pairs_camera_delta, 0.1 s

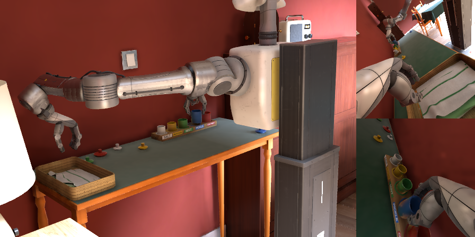R 93 -31 2184, 7 91 41, -99 2 11, 48, tips 13 18 134, 26 82 135, 7 82 135, -12 47 60. L -410 107 1587, 4 97 24, -75 19 -64, 32, tips 15 -27 134, 25 -75 135, 6 -75 135, -11 -76 132. Base. Camera 596, -4 -97 -24

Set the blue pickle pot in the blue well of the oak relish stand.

R: position x=-11 y=+2 z=+11 rotation rx=+0.2 ry=-0.1 rz=+0.3 grip=-15 thumb thumb_x=+0 thumb_y=+18 thumb_z=-3 index index_x=-1 index_y=-9 index_z=-2 middle middle_x=+0 middle_y=-9 middle_z=-3 ring ring_x=+0 ring_y=-1 ring_z=+0 | L: position x=+0 y=+0 z=+0 grip=+1 thumb thumb_x=+0 thumb_y=+0 thumb_z=+0 index index_x=+0 index_y=+1 index_z=+0 middle middle_x=+0 middle_y=+1 middle_z=+0 ring ring_x=+0 ring_y=+1 ring_z=+0 | base forward=+0 left=+0 turn_left=+0.0
